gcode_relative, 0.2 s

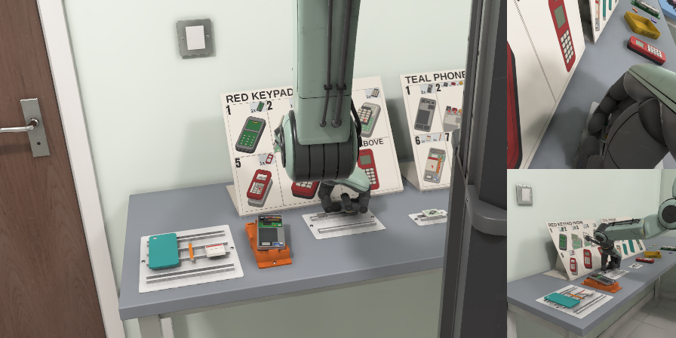R 121 -531 801, 8 -18 -98, -93 -38 0, 1, tips 22 40 129, 24 68 131, 8 52 89, -13 48 80. Base. Camera 8 562 1350, 27 -89 -37, -96 -26 -6

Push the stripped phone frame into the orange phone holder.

G91 G1 X0.0 Y-0.1 Z1.4 A0.0 B0.0 C0.0 S0.0
M100 (thumb) 0.0 2.6 0.1
M100 (index) 0.1 -3.1 0.2
